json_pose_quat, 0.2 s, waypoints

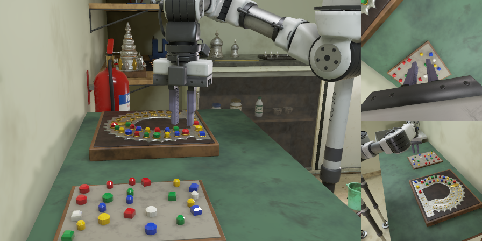R 607 40 157, 0 0 -100, -88 47 0, 22. Base. Camera 743 753 364, -17 -94 -28, -98 18 1
{"arm": {"position": [0.607, 0.040, 0.157], "rotation": [0.001, 0.516, -0.856, 0.001], "gripper": 0.022}, "base": [0.000, 0.000, 0.000]}

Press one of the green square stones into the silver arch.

{"arm": {"position": [0.628, 0.089, 0.141], "rotation": [-0.002, 0.575, -0.818, 0.004]}}
